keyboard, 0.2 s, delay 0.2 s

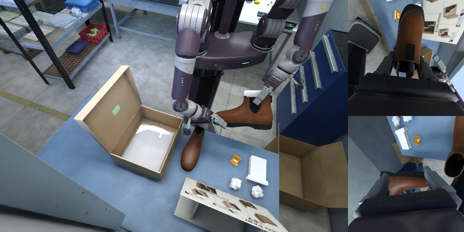R 207 643 424, 76 65 -5, -58 72 38, 94. L 405 565 517, -37 89 -27, -59 -45 -67, 61. Base. Camera 1727, 3 80 59, 100 -4 0

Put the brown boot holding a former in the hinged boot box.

R> d3 f4 w17 i9 e5 l2 L> w3 e3 l1 x10
